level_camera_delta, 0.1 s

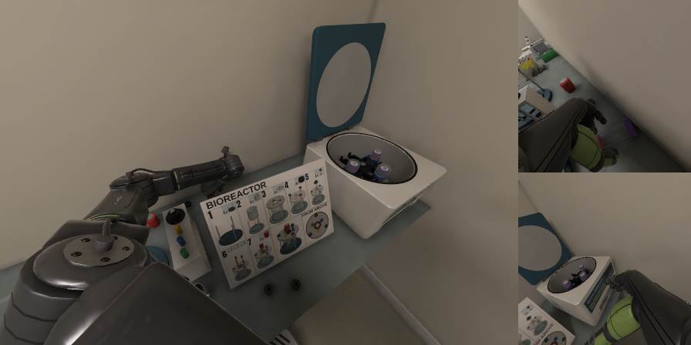R 464 292 111, -52 58 63, 77 1 63, 96, tips 15 -12 123, 21 106 124, 4 106 125, -13 107 122, -28 104 102. L -207 596 501, -5 97 25, 97 -1 23, 30, tips 15 -16 124, 16 -77 125, 6 -44 74, -10 -40 66, -22 -39 60. Base. Head 30 44. Camera 1432, 0 69 72, 100 0 0

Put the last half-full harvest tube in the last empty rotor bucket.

R500500500 L499515504500500500501t500500500i500500500m500500500r500500500l500500500 B500500500
